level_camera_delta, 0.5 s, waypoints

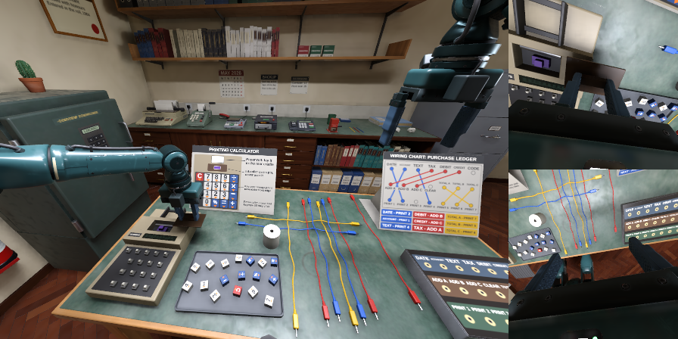R 325 120 321, 0 100 0, 100 0 -7, 110. L -212 409 397, 1 100 0, 100 -1 -6, 39. Base. Camera 1317, 0 51 86, 100 0 0

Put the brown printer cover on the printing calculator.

R500500500 L399507502500506501485
